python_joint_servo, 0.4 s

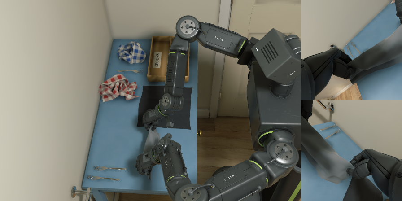R joints 105 24 -129 113 -132 59 -72, 509 -69 876, -1 0 -100, 100 -1 -1, 0, tips 14 35 103, 19 47 106, 3 46 105, -11 40 102, -24 42 92. L joints 97 37 -119 114 44 -63 95, 515 113 877, -1 0 -100, -100 1 1, 0, tips 14 -38 101, 18 -50 105, 3 -51 104, -11 -46 103, -23 -48 92. Torso joints 703. Base. Camera 350 739 2154, 11 -60 -79, -99 -8 -8
right.servo_j([1.839, 0.422, -2.249, 1.966, -2.302, 1.027, -1.253])
right.gripper.move(0.000)
right.move_thumb(0.014, 0.035, 0.103)
right.move_index(0.019, 0.047, 0.106)
right.move_middle(0.003, 0.046, 0.105)
right.move_ring(-0.011, 0.040, 0.102)
right.move_little(-0.024, 0.042, 0.092)
left.servo_j([1.692, 0.651, -2.074, 1.998, 0.770, -1.092, 1.659])
left.gripper.move(0.000)
left.move_thumb(0.014, -0.038, 0.101)
left.move_index(0.018, -0.050, 0.105)
left.move_middle(0.003, -0.051, 0.104)
left.move_ring(-0.011, -0.046, 0.103)
left.move_little(-0.023, -0.048, 0.092)
torso.move(0.703)
base.move(0.000, 0.000, 0.000)

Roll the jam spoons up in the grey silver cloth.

right.servo_j([1.782, 0.428, -2.199, 1.855, -2.299, 1.005, -1.349])
right.move_thumb(0.014, 0.049, 0.097)
right.move_index(0.017, 0.036, 0.102)
right.move_middle(0.004, 0.043, 0.103)
right.move_ring(-0.011, 0.041, 0.102)
left.servo_j([1.678, 0.616, -2.071, 1.887, 0.785, -1.035, 1.611])
left.move_thumb(0.014, -0.047, 0.097)
left.move_index(0.017, -0.041, 0.102)
left.move_middle(0.003, -0.049, 0.103)
left.move_little(-0.023, -0.049, 0.092)
